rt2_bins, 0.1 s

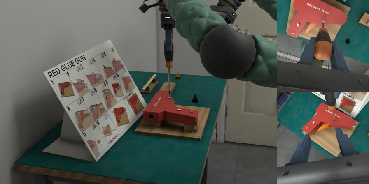R 563 0 289, 55 45 -71, 60 -80 -5, 50. L 681 46 268, 0 1 -100, 2 -100 -1, 29. Base. Camera 574 1326 594, 16 -92 -36, -99 -16 -3

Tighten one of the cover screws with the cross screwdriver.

0 128 128 128 128 128 128 139 128 128 128 128 127 164 218 128 128 128
